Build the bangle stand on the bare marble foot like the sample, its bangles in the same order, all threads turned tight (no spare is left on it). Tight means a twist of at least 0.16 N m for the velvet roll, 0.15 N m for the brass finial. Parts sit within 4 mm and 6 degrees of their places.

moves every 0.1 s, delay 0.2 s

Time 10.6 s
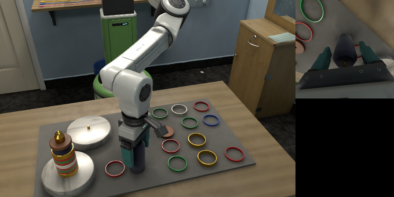C535 R494650390500600500452500412078e522572469

R500500500500500500460
R500499500500500500460
hold
R500499500500500500460
R500500500500500500460
R500500500500500500460
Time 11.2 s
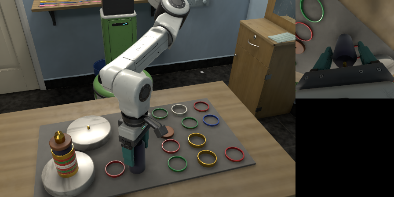C535 R494650390500600500452500412061e522572469

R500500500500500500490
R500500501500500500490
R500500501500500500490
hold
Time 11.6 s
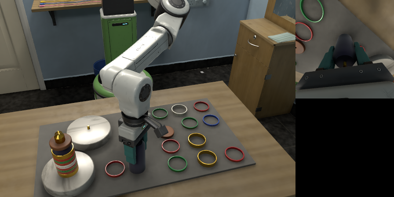C535 R494650390500600500452500412051e522572469

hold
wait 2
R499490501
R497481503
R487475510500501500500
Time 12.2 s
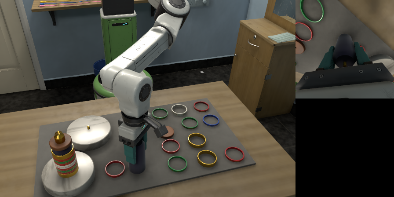C535 R494650390500600500452500412051e523571469

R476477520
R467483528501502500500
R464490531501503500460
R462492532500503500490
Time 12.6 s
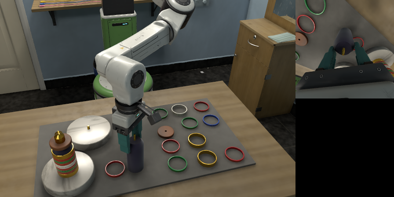C535 R487640396500600500451500413051e528571472

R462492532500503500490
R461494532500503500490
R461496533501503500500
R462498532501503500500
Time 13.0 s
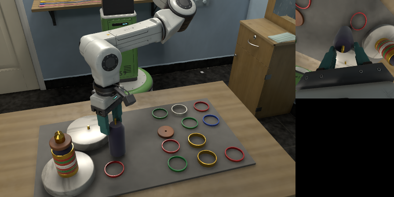C535 R471637410500600499447500415050e528575474

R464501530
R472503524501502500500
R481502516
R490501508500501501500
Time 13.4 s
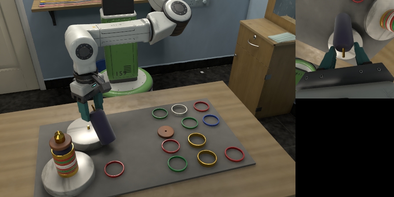C535 R456637423500600500444500417050e523579475

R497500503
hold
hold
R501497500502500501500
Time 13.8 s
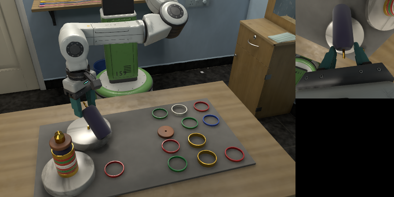C535 R452637426500600500443500418049e523580475

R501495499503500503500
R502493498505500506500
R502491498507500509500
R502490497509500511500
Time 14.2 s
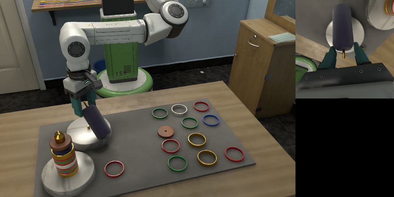C535 R452636426496600503443501418049e523579475

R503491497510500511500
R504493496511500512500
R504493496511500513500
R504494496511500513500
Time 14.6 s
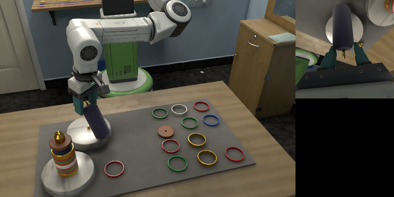C535 R453633425481597517442503418049e525579476

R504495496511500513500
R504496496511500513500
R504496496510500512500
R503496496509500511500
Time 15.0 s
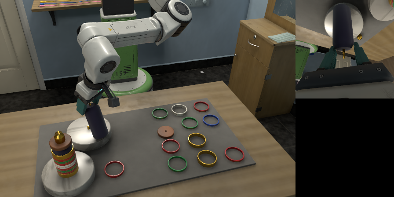C535 R455631423463587533441506419049e524578475

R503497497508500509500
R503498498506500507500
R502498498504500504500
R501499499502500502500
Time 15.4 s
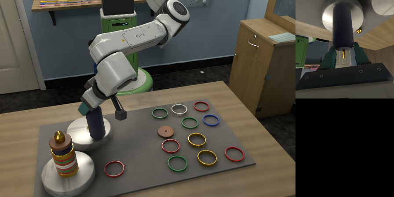C535 R457630421450575544441507420049e522578473

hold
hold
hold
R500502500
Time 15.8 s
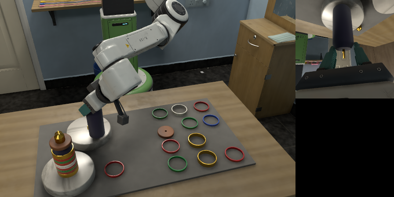C535 R457629421448572546440508420049e522577472

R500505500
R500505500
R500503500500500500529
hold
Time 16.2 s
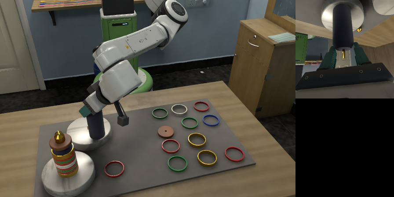C535 R457631421448572546440508420049e521578472

R500500501
hold
hold
R500500500
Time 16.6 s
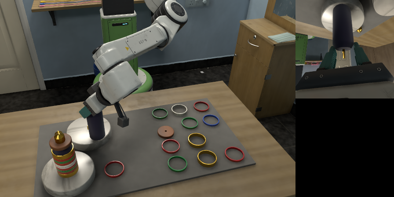C535 R457631421448572546440508420056e521578473

hold
hold
R500500500
R501501500497500497500e500504502
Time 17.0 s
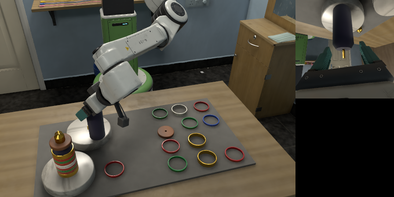C535 R457631421448572546440508420078e521578473

R501503499494500493500
R502506499491500489500
R503508499489500487500
R503509499488500486500
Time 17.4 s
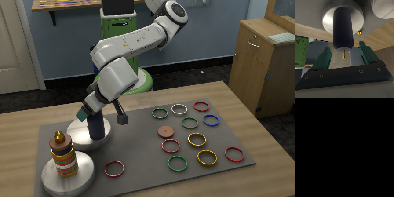C535 R457633421455580540441507420078e522579474

R503510498488500486500
R502510498488500486500
R503510498488500486500
R503510498488500486500
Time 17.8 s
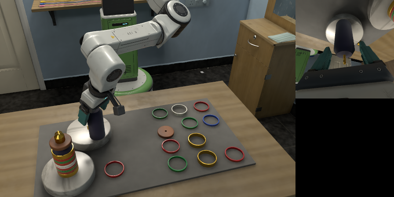C535 R459637420473593524442504419078e524579476

R503509499488500486500
R503508499489500488500
R503507498491500490500
R502505499493500492500
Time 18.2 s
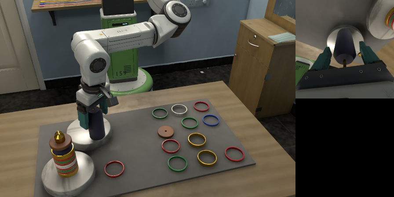C535 R460641419492599507443501418078e525580476

R500503500495500495500
R501502500
hold
hold
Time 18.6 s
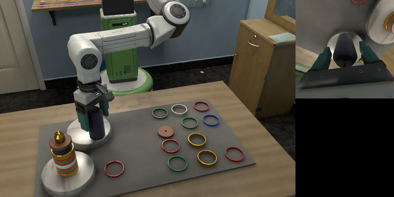C535 R460643419500600500443500418078e524580476

hold
R500499500500500500460
R500499500500500500460
R500500500500500500460
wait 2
R499499500500500500460
R499499500500500500460
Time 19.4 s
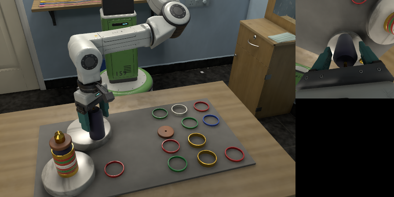C535 R461643419500600500443500418066e524580476

R500499500500500500460
R500500501500500500490
R500500500500500500490
R500500500500500500490
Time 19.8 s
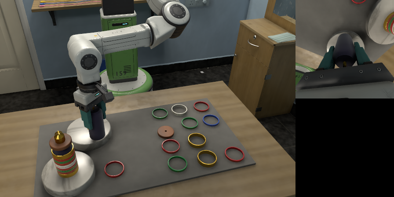C535 R460643419500600500443500418051e524580476

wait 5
R500490500500500499500
R499481502
R490483509
R482491516
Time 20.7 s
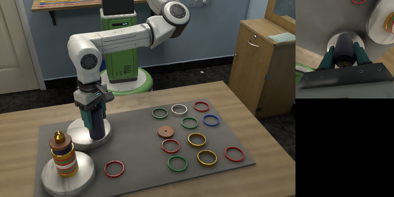C535 R461642419500600500443500418051e524580476

R479497517
R482499515
R490500509
hold
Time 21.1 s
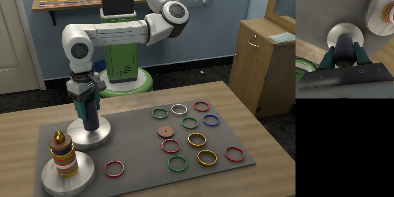C535 R454637425501600500443500418051e522580475

hold
R500500500
R500501500
R499502500
R499503500
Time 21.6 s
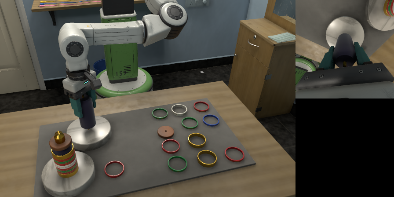C535 R452637426500600500443500418051e522581475

R499503500
R500503500
R500504501
R500504501
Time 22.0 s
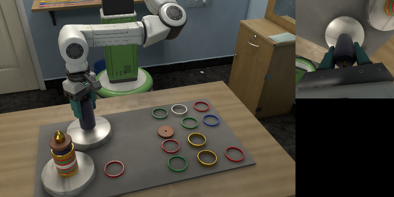C535 R452639426500600500443500418051e522581476

R500504500
R500504500
R500504500
R500504500
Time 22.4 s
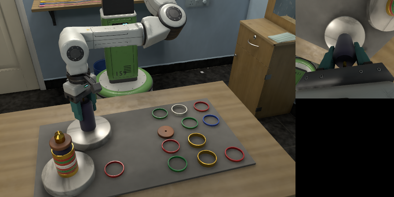C535 R452641426501600500443500418051e521582476

R500503500
R500499500
hold
hold
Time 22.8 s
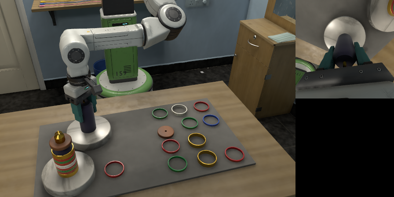C535 R452642426500600500443500418051e521582476

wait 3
R500499500500503500500
R500500500500517500500
R500500500500533500500
R500501500500541500500
R500501500500542500500
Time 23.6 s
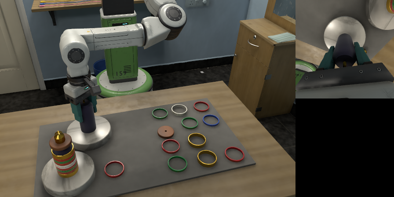C535 R452642426500600500430500429051e523579474

R499502500500542500500
R499501500500543500500
R499501500500543500500
R500501500500542500500
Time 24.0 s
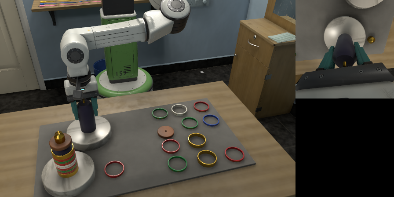C535 R452642426500600500401500483051e525571470

R500501500501542500500
R500501500501543500500
R499501500500543500500
R499501500500542500500
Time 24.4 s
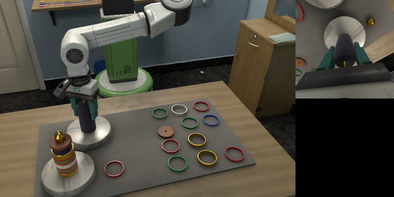C535 R452642426500600500411500545051e525563466

R499501500500542500500
R499500500500542500500
R499501501500543500500
R499501501500543500500
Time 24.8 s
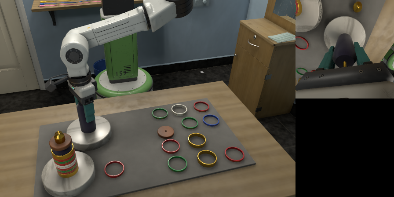C535 R452642426500600500454500589051e525555462

R499501501500543500500
R499501501500542500500
R499500501500542499500
R499501501500542499500
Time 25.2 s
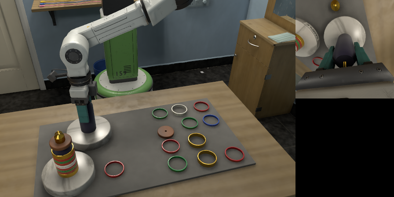C535 R452642426500600500508500600051e524550460

R499501501500543500500
R499501501501543500500
R499501501501542500500
R499500501500542500500
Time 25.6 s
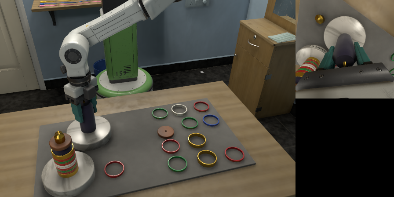C535 R452642426500600500571500571051e521542456

R500500501500543500500
R500501501501543500500
R500501501501542500500
R499501501500542500500
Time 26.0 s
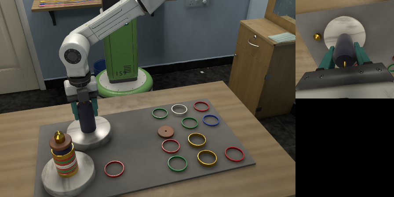C535 R452642426500600500597500523051e519538455

R499501501500542499500
R500500501500543499500
R500500501500543500500
R500501501500542499500
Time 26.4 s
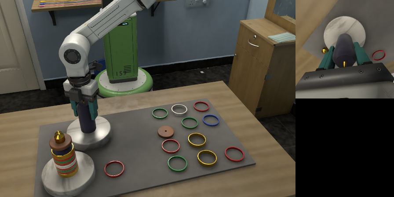C535 R452642426500600500589500455051e515532453

R500501501500542499500
R500501501500537499500
R500501501500522499500
hold
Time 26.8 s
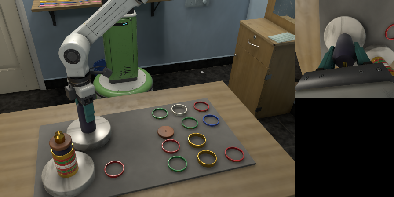C535 R452642426500600500546500411051e512528451

hold
R500499500500500500500
hold
hold
hold
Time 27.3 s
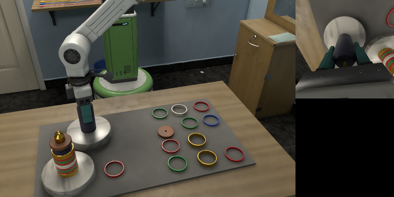C535 R452642426500600500535500406051e512527451

hold
R500500500500500500510
hold
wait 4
R500500501500488500500
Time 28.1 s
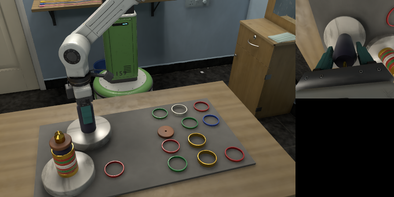C535 R452642426500600500535500406061e512527451

R500500501500467500500
R500500500500453500500
R500500500500449500500
R500500500500448500500
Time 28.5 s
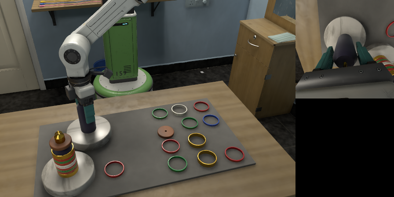C535 R452642426500600500562500421061e513529452

R500500500500448500500
R500500501500448500500
R500500500500448500500
R500500500500448500500
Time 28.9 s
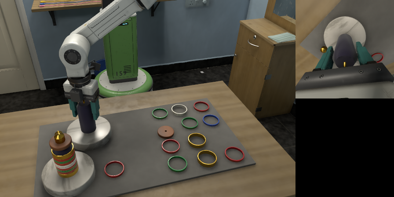C535 R452643426500600500600500496061e517535454

R500500500500448500500
R500500501500449500500
R500500501500449500500
R500499500500448500500
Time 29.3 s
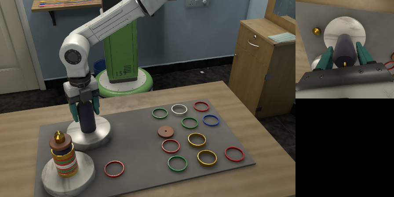C535 R452643426500600500575500566061e521541456

R500500500500448500500
R500500500500448500500
R500500501500448500500
R500499500500448499500e505520509
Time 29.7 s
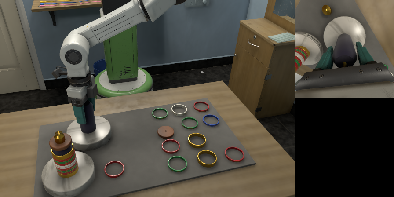C535 R452643426500600500507500600061e523548459

R499499500500448499500
R500500500500448500500
R501500500499448500500
R500500501499449500500
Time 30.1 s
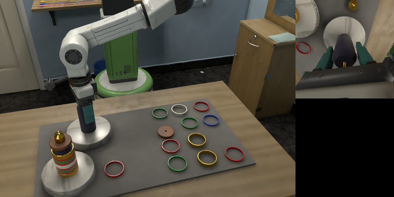C535 R452643426500600500436500576061e525557463

R500500501500449500500
R500500500500448500500
R500500499500448499500
R500500500500460499460
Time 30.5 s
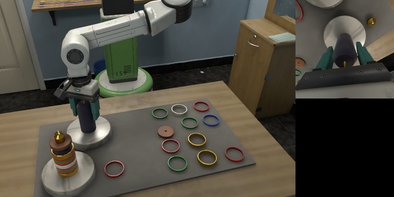C535 R452643426500600500401500510061e526566467

R500500500500480500460
R500500500500494500460
hold
hold
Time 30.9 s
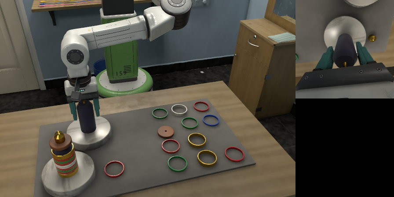C535 R452643426500600500404500473061e525570469

R500499501500501500460
R501499501500501500490
R500499501500500500490
R500499501500512500490
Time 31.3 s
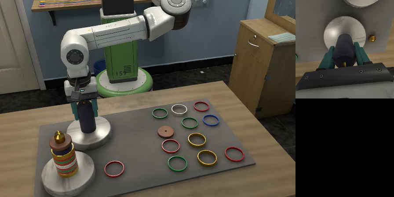C535 R452643426500600500403500474051e525570469

R500499501500533500500
R500499501500548500500
R501499501500552500500
R500499501500553500500e501481491
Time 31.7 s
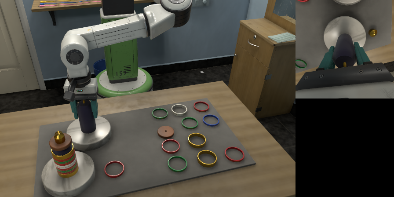C535 R452643426500600500401500514051e525565466

R500499501500554500500
R500499501500554500500
R500499501500553500500
R500499501500553500500
